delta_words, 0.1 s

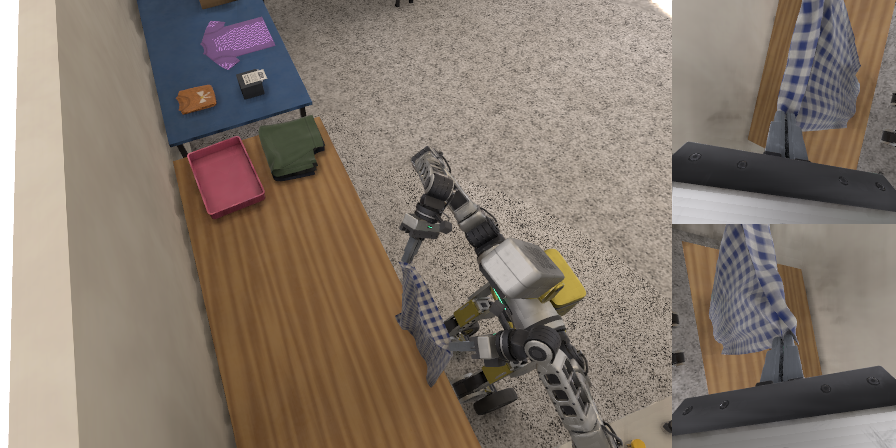R 133 1087 552, -38 68 -62, -71 -65 -28, 2. L 228 1084 312, -71 68 19, 71 65 28, 2. Base. Camera 2393, -5 85 52, 100 5 0

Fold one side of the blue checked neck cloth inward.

R left 33 down 1 near 10 cw 1 tipleft 3 close 2 L left 32 near 12 tipnear 2 ccw 1 tipleft 2 close 2 B500500500
